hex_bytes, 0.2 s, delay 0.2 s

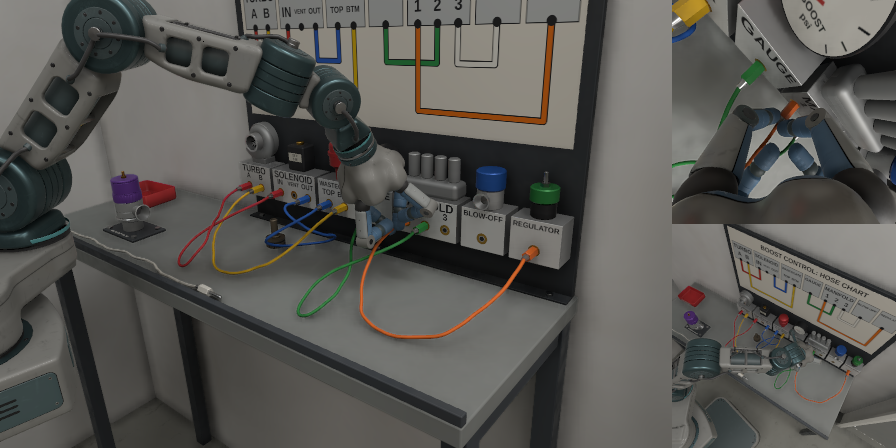R 83 340 855, 38 87 33, 78 -11 -62, 20, tips 0 -19 160, 1 0 149, 0 20 124, -21 0 124. Base. Camera 431, -2 36 93, 100 5 0

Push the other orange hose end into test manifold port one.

8008008008037F7800F6E8007F48237828007CA800800800800800800800800800
